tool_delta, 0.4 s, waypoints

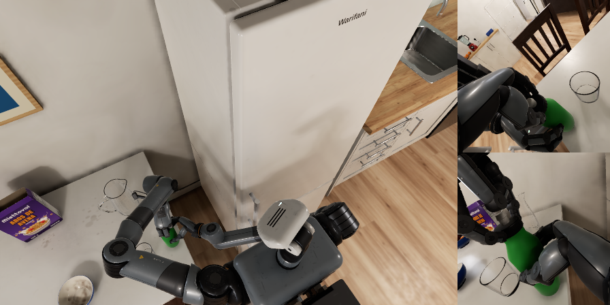R -316 1352 433, -82 46 -35, -40 -1 92, 61, tips 18 8 124, 27 86 125, 6 85 124, -16 81 121. L -324 1264 429, -1 100 -1, -27 1 96, 38, tips 19 -19 124, 26 -74 124, 6 -74 125, -14 -43 56. Camera 2217, -3 84 54, 100 4 0

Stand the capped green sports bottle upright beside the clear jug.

R501497499501500499508t500496499i500505500m500505500r500505500 L499500499500500501485t495471491i499515497m500515495r500500500
